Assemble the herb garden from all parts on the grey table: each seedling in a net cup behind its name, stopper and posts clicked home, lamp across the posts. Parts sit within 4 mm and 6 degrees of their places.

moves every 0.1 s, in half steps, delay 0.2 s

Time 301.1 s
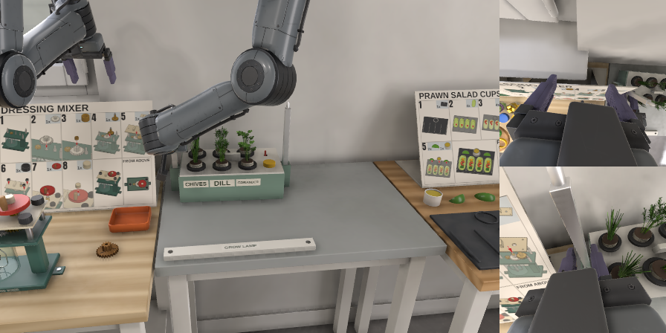C526 R445617521492549587599499510030e509544433 L392572529499594534600500502094e392544426

R507426461498498499500e544494461
R513428462494488493500e563494467
R522446462491478487500e575494475
R533478456488474483500e579494481
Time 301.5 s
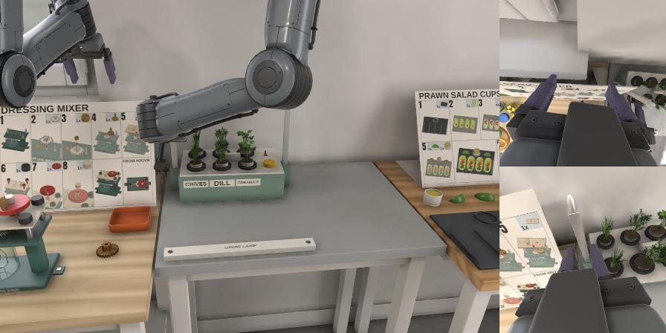C526 R447603512489552585599498514030e518542425 L392572529499594534600500502094e392544426

R539508449487472481500e578492487
R537522449487470481500e573490494
R536528450485470480500e568488500
R534530454485470480500
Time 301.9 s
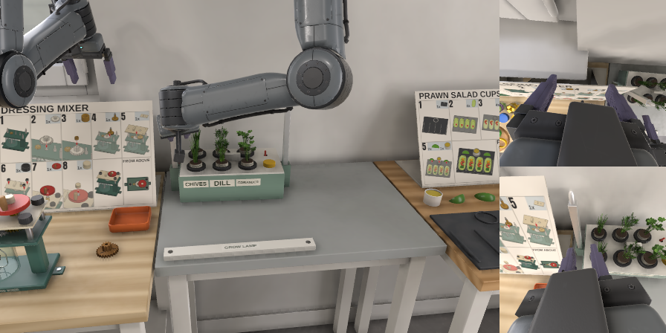C526 R455602501480562576593487535030e535541422 L392572529499594534600500502094e392544426

R533530456486472483520
R533532456486472483500
R531532457485470480500
R530530459485470480500
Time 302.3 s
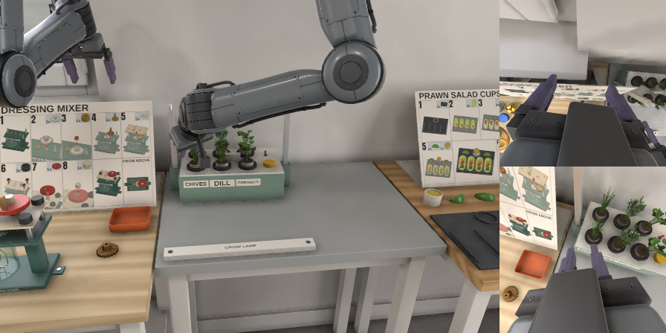C526 R462609491474573563580480557030e548538423 L392572529499594534600500502094e392544426

R532530460484472482500
R533530458484472482500
R533530458485470480500
R533530458487470481500
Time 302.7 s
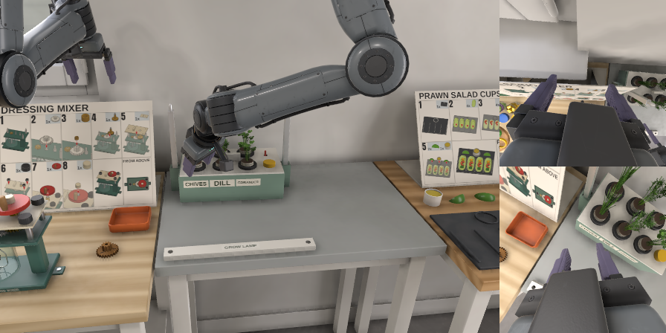C526 R469616482473584548562477575050e557535425 L392572529499594534600500502094e392544426

R533530458486472483500
R533530458484472482500
R534528459484472482500
R535528457484470482500
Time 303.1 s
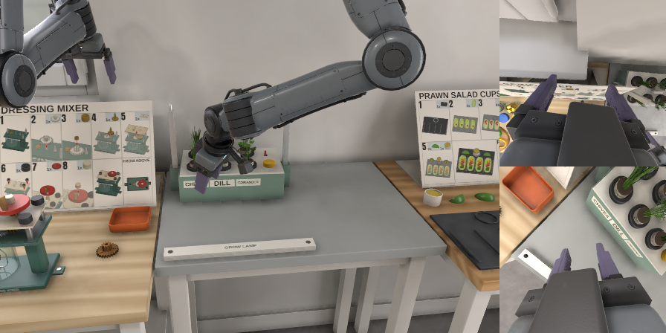C526 R476622472477592532540478589050e563533428 L392572529499594534600500502094e392544426

R536530455485470480500
R537532453485472480500
R539532454484472482500
R541532453484472482500
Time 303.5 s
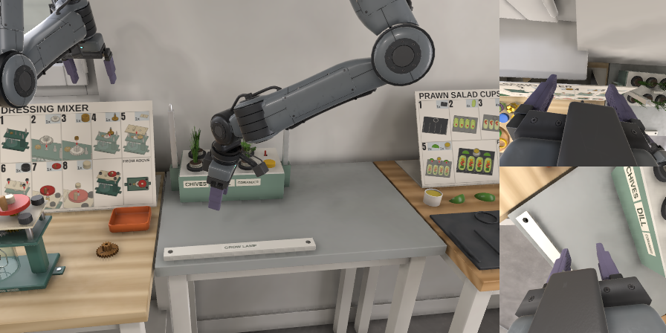C526 R484629462485597517516485598050e567532430 L392572529499594534600500502094e392544426

R541532453486472483500
R536528455488476483500
R533524462491480487500
R524518471493486492500
